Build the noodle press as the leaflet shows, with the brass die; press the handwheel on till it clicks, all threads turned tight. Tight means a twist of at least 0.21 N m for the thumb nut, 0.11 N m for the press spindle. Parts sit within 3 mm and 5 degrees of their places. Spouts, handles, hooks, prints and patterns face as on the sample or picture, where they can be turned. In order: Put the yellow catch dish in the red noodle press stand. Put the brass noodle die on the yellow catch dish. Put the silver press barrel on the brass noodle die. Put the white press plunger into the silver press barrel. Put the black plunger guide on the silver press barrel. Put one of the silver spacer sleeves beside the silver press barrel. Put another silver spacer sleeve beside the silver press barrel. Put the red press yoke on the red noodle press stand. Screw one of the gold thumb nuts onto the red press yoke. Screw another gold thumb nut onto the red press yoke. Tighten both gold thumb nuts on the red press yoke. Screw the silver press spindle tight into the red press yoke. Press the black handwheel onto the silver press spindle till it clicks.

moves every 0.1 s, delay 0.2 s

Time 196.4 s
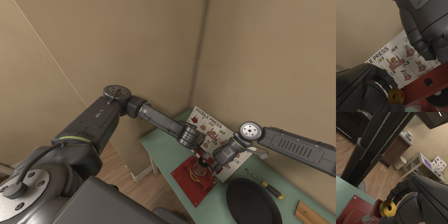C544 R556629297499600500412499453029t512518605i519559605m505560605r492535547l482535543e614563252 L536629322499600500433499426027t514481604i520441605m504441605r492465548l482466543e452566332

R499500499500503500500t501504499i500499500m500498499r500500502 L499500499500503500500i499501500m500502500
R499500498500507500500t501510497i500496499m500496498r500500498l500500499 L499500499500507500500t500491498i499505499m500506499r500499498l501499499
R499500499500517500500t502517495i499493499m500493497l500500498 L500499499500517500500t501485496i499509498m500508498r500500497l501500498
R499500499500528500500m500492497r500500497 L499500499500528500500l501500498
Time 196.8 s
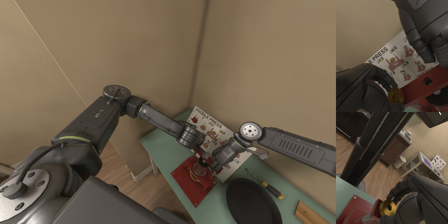C544 R556629297499600500411499455026t512521605i520560605m505558605r492534555l482533550e614563252 L536629322499600500431499428025t513479605i520441605m505440605r491466555l482467550e452566332

R499499499500541500500t502513497i500496499m499494498l501500498e515494473 L499500499500541500500t501484495i499509498m500508498r500500498l501500498e482480501
R499499499500550500500t502511498i500497500r500500498l501500498 L499500499499550500500i499508498r500500498l501500498
R500499499500555500500r500500498 L498500498499555499500r500500498l500500498
R500500499500556500500t501512497i499496499r500500498l500500498 L499500498499555499500r500500498l500500498
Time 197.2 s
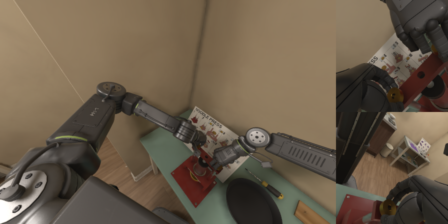C544 R556629297500600500401500487024t512522604i520558605m505558605r492534552l483533547e617562247 L536629322498600500411498454023t514478604i520443605m505442605r491466552l483467547e448563333

R499499499500552501500t501513496i499495498r500500498l500500498e508485479 L499499500499551498500e513472500
R498499498500548502500t501514496i499493498m500493498r500500498e506492483 L500499501500547498500i499509498m500510497r500499498l500499498
R497499497500547502500i499492498r500501498l500501498 L500499501500547498500
R497499498500551501500 L500499500499551498500
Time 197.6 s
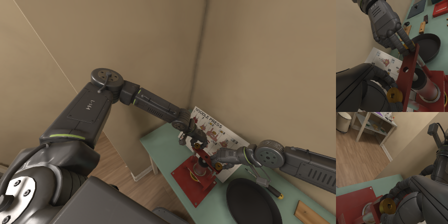C544 R556629297501600500411501546023t513523604i520560605m504558605r492534550l482533545e622558237 L536629322498600500401498513023t512477604i520442605m505441605r492466550l482467545e448551333

R498499499500555500500m501491497r500501499 L500499499498556499500m500508498r500499498l500499499
R499499500501559500500 L500499498498559499500
R499498501502557501500 L499499498498556499500e538518498
R499498501502549501500t505513497r499501499l500501499 L499499497498548499500t498485496r500499499
